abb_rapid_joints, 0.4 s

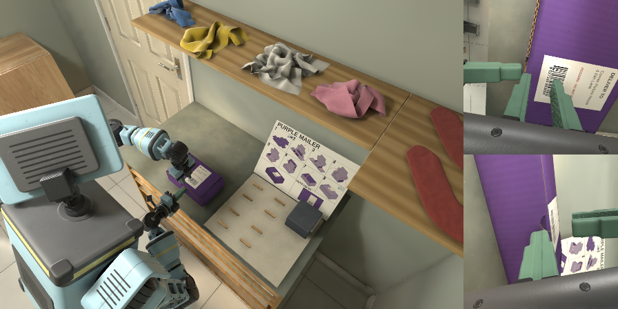R joints 39 11 -67 115 -52 -72 151, 456 19 904, 98 11 -16, 15 9 98, 0. L joints 107 17 -86 94 -99 92 166, 492 27 953, 7 0 -100, 100 -2 7, 25. Torso joints 440. Base. Camera 91 -574 2015, 48 39 -79, 64 -77 1
T_ROB_R: MoveAbsJ [38.6,10.7,-66.8,114.6,-52.5,-71.5,151.3], vmax, fine, tool0;
T_ROB_R: g_MoveTo 0.0;
T_ROB_L: MoveAbsJ [107.3,17.0,-85.6,94.3,-98.9,92.0,165.7], vmax, fine, tool0;
T_ROB_L: g_MoveTo 25.0;
Set_torso [440.2];
Set_base [0.0,0.0,0.0];

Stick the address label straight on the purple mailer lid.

T_ROB_R: MoveAbsJ [36.6,11.2,-67.6,118.3,-53.9,-73.3,149.5], vmax, fine, tool0;
T_ROB_R: g_MoveTo 24.5;
T_ROB_L: MoveAbsJ [111.3,28.0,-81.3,100.7,-93.6,96.7,161.0], vmax, fine, tool0;
T_ROB_L: g_MoveTo 56.1;
Set_base [0.1,-0.3,0.0];
